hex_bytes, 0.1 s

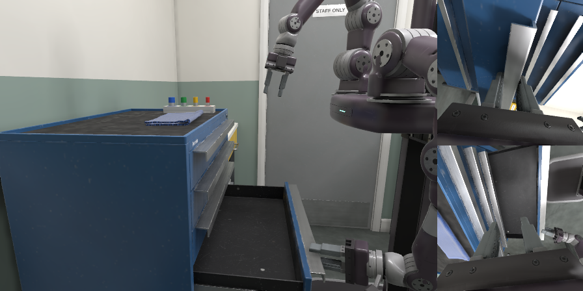R 188 24 974, -24 97 -4, 97 23 -11, 40. L 246 435 641, -88 9 46, -8 -100 4, 26. Base. Camera 1071, 0 21 98, 100 1 0

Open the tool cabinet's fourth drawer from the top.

80080080080080080091D7DF7F479C800800800FFE800800800
